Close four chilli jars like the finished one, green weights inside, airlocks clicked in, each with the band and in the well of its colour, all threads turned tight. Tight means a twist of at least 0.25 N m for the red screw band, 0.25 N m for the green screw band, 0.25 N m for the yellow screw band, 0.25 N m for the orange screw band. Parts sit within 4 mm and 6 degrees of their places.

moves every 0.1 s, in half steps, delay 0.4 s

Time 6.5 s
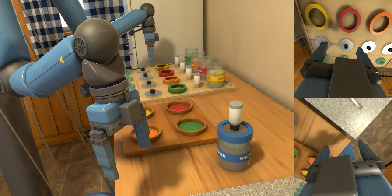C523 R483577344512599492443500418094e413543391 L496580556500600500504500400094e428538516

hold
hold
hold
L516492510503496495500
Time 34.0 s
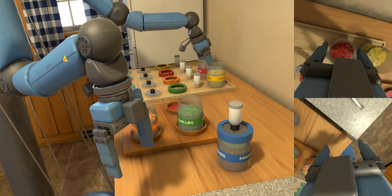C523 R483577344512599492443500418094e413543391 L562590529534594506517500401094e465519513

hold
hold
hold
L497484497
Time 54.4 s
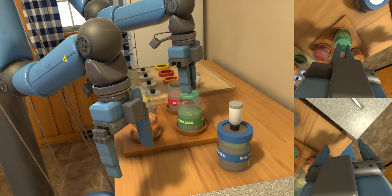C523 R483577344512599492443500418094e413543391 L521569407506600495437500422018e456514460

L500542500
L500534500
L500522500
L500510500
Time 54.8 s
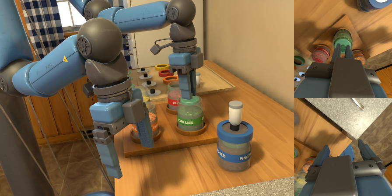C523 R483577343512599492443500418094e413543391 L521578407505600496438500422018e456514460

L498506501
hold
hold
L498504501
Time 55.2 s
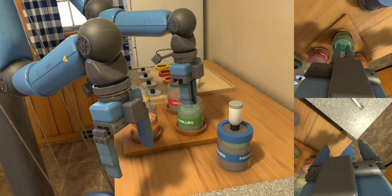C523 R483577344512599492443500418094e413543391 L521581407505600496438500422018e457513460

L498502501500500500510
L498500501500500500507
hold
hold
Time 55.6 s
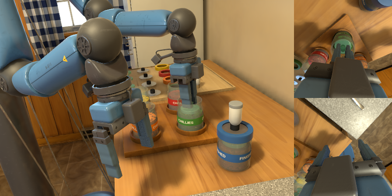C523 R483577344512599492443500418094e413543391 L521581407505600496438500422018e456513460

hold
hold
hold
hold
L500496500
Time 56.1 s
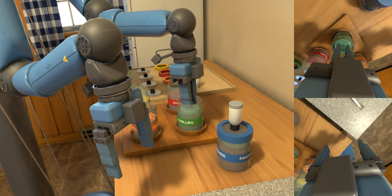C523 R483577343512599492443500418094e413543391 L521581407505600496438500422018e456514460

L500476500
L497454505
L487440525502494499500
L474440550503488501503
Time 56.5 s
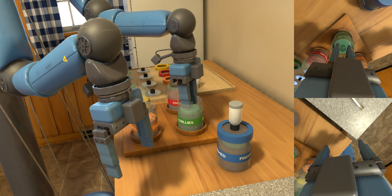C523 R483577343512599492443500418094e413543391 L521581407505600496438500422025e456514460

L463462573501484502500
L455488588501480502500
L452508593501478502500
L453518591501478502500
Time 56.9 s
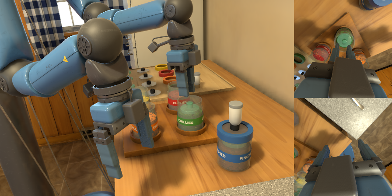C523 R483577343512599492443500418094e413543391 L518569413506600496441500419025e452519464

L453520591503478503500
L455520590503478503500
L455522588501478502500
L453522591501478502504
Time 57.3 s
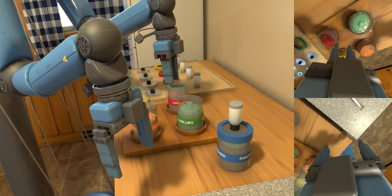C523 R483577344512599492443500418094e413543391 L508569432505600497455500411028e441531477

L453520591503480503500
L453520589503480503505
L453520589501478502500
L455520588501478502500
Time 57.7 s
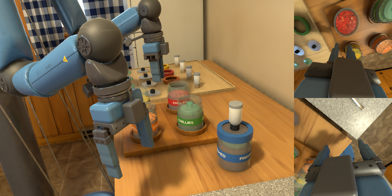C523 R483577343512599492443500418094e413543391 L498574452504600498470500405028e428539489

L455520588501480502500
L455520588503480501503
L454520586503478501500
L453520589501478502500
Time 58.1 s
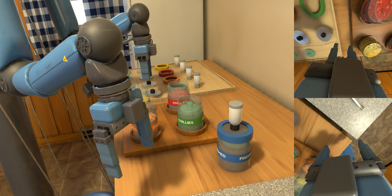C523 R483577344512599492443500418094e413543391 L488578472503600499486500401033e414542499

L453520589501480502500
L456520586501480502500
L457522583501480502500
L460522578503482501503
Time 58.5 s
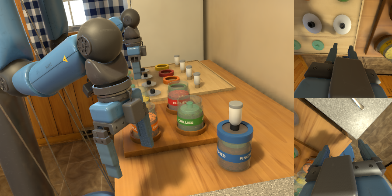C523 R483577344512599492443500418094e413543391 L477583492502600500503500400036e399543503

L471520560503486501500
L483520537503492501500
L491512518501496502500
hold
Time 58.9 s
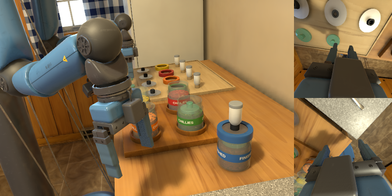C523 R483577344512599492443500418094e413543391 L467587511500600500518500402036e389542500

hold
L502500499502500499500
hold
hold
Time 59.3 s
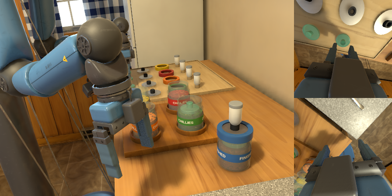C523 R483577343512599492443500418094e413543391 L465590516499600500522500402039e388542499

L501520502
L503540501497500499500
L503542501
L502534499
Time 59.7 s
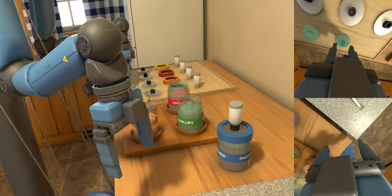C523 R483577343512599492443500418094e413543391 L465591516500600501522501402039e388542499

L500518500
hold
hold
L500498500500502500470
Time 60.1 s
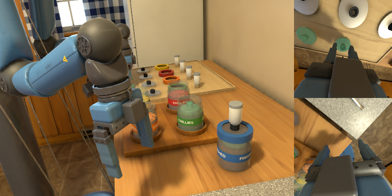C523 R483577344512599492443500418094e413543391 L466599516500600499522499402039e388542498

hold
hold
hold
L500500500
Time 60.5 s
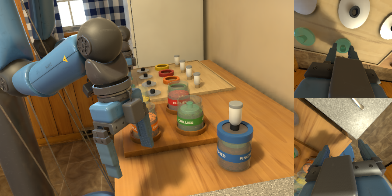C523 R483577343512599492443500418094e413543391 L465599516500600499521499402039e387541498

hold
L499496498
L501478491500502500500
L504456480500506500500
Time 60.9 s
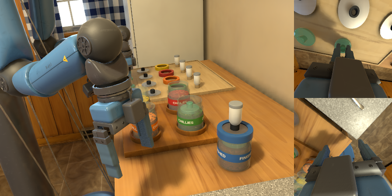C523 R483577343512599492443500418094e413543391 L466599516500600499521499402018e388542498

L509442455501512497500
L513438431501518496500
L517446415501524496500
L518458406498526494500
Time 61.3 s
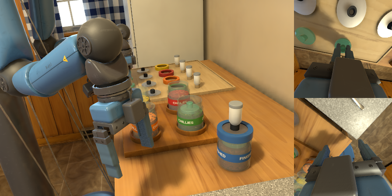C523 R483577344512599492443500418094e413543391 L466594514500600500519500402018e387542499

L521466401498526494500
L523468400498528494500
L520468399498528494500
L520470399498528492500
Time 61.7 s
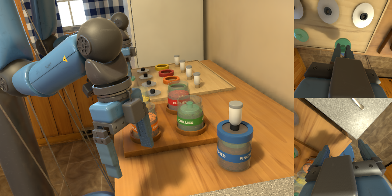C523 R483577343512599492443500418094e413543391 L469583496504600500502500400018e389542504

L522470398498528492500
L521468397496528493500
L519468397496528495500
L519468397496528495500
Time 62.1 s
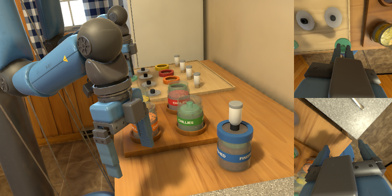C523 R483577344512599492443500418094e413543391 L475575471510599498478501402018e399543504

L522468398496528493500
L522468398496528493500
L519468397496528493500
L519468397496528495500
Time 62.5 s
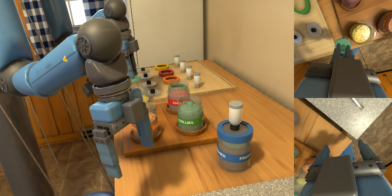C523 R483577344512599492443500418094e413543391 L478569451513599494461500408018e411543497

L520468399496528495500
L518472400496528495500
L516490407501526502500
L512512419507522510500
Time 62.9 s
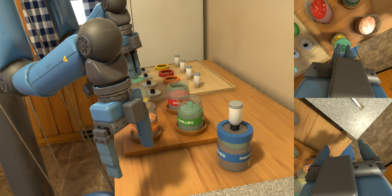C523 R483577344512599492443500418094e413543391 L483562428516598489442500419018e422539485

L508532445515516514500
L503544470518510517500
L500542487515506514500
L499532496509504510500
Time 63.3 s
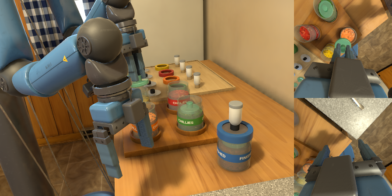C523 R483577343512599492443500418094e413543391 L486560407512599488427500432018e431533470

L497516499
hold
hold
L501500502502500499500
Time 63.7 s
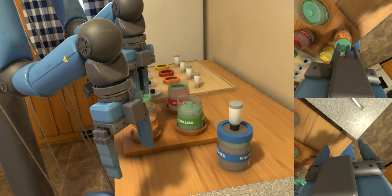C523 R483577343512599492443500418094e413543391 L487569403501600499423500436018e436528463

hold
hold
L500518500500498500500
L500538500
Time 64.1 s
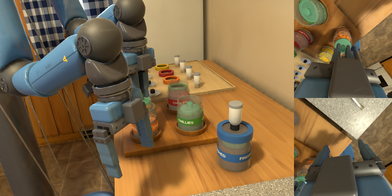C523 R483577344512599492443500418094e413543391 L486569403501600500423500436018e436528463

L501546502
L501544502498500501500
L500534500
L500522500
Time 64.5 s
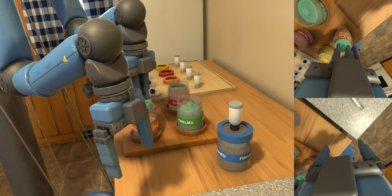C523 R483577343512599492443500418094e413543391 L487574403500600500424500436018e436528463

hold
L498504501
hold
hold
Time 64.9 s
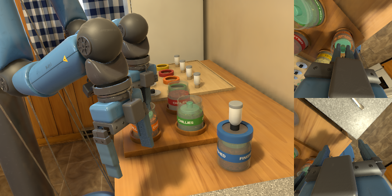C523 R483577343512599492443500418094e413543391 L487581403500600499424500436018e436528464

L498502501
L498500501500500500510
L498500501500500500507
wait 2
L500494500
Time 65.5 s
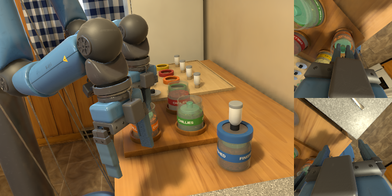C523 R483577344512599492443500418094e413543391 L487581403500600499424500436018e435529464

L500476500
L499454504500498500500
L498440526494492494500
L494438552487484487500
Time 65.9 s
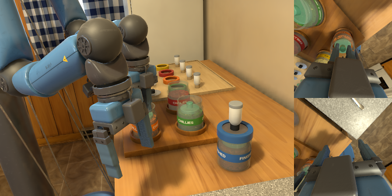C523 R483577343512599492443500418094e413543391 L486580403500600499424500436025e435529464

L487460578491476490500
L482486596494472496503
L482504600499470498500
L482514600503468501500
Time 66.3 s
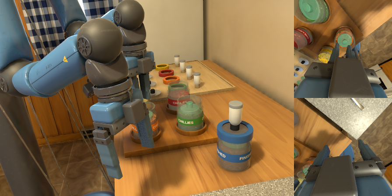C523 R483577343512599492443500418094e413543391 L486568410506600493429500429025e432532470

L484518600503468503500
L482518600503470503500
L479518599501470504500
L481518598501470502503
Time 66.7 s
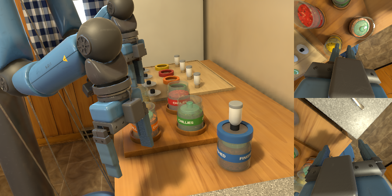C523 R483577344512599492443500418094e413543391 L482568430509599494445500416028e423539484

L482518600503470501500
L481518598503470503500
L481518598501470504500
L481518598501470504500
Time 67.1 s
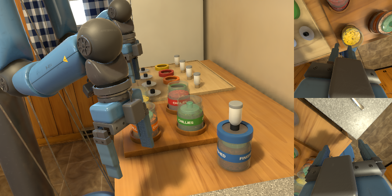C523 R483577343512599492443500418094e413543391 L478572452507600496466499406031e412542496

L481516598503470503500
L481516598503470501503
L481518598501470502500
L481518598501470502504
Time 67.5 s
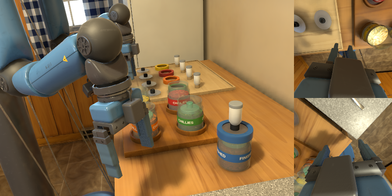C523 R483577344512599492443500418094e413543391 L474576474505600498489499401031e400543504

L483518598501470504500
L483518598501470504500
L483518598501470502500
L484516600503470501500
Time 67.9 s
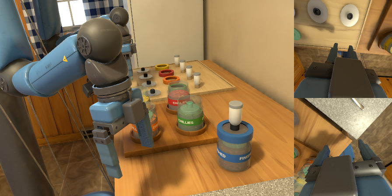C523 R483577344512599492443500418094e413543391 L470580497504600499513499401035e390542503

L482516600503470503503
L484518600501472504500
L484520595501472502500
L484520589501474502500
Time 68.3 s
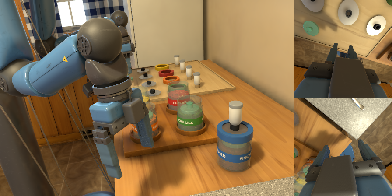C523 R483577343512599492443500418094e413543391 L466584518502600500536499407035e389542498

L490520568501480502500
L495518544501488502500
L498510521502494499500
hold
